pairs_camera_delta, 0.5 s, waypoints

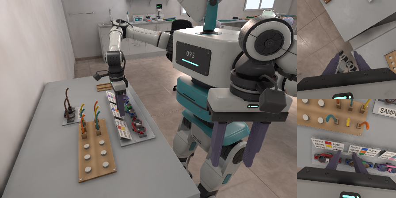R -135 56 867, 3 87 49, -36 -44 82, 48. L 184 134 396, 3 88 48, -100 0 6, 60. Base. Camera 534, -3 -88 -48

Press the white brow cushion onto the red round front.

R: position x=+64 y=+40 z=-52 rotation rx=-0.2 ry=+1.4 rz=+0.0 grip=-10 | L: position x=+0 y=+0 z=+0 rotation rx=+0.0 ry=+0.0 rz=+0.0 | base forward=+0 left=+0 turn_left=+0.0
